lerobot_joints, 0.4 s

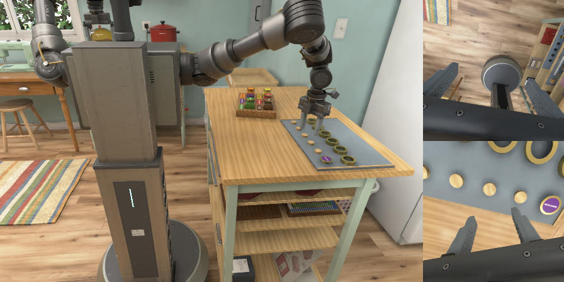R joints 49 141 -88 116 -54 18 -49, 10 -671 926, 0 0 -100, -87 -49 0, 57. L joints 145 15 -133 82 -77 55 142, 535 236 1181, 0 0 -100, 0 -100 0, 110. Torso joints 662. Base. Camera -893 -234 1390, 87 -5 -49, -6 -100 1
{"right_j1.pos": 49.0, "right_j2.pos": 141.3, "right_j3.pos": -87.5, "right_j4.pos": 115.5, "right_j5.pos": -53.8, "right_j6.pos": 17.6, "right_j7.pos": -48.5, "right_grip.pos": 52, "left_j1.pos": 145.0, "left_j2.pos": 15.5, "left_j3.pos": -133.3, "left_j4.pos": 82.5, "left_j5.pos": -77.3, "left_j6.pos": 54.5, "left_j7.pos": 142.1, "left_grip.pos": 100, "t1.pos": 662.3, "forward.pos": 0.0, "left.pos": 0.0, "turn_left.pos": 0.0}

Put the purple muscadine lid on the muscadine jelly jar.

{"right_j1.pos": 53.2, "right_j2.pos": 144.4, "right_j3.pos": -103.1, "right_j4.pos": 104.6, "right_j5.pos": -48.3, "right_j6.pos": 19.9, "right_j7.pos": -65.0, "right_grip.pos": 52, "left_j1.pos": 144.9, "left_j2.pos": 15.6, "left_j3.pos": -133.1, "left_j4.pos": 82.7, "left_j5.pos": -77.2, "left_j6.pos": 54.3, "left_j7.pos": 142.4, "left_grip.pos": 100, "t1.pos": 663.4, "forward.pos": 0.0, "left.pos": 0.1, "turn_left.pos": 0.0}
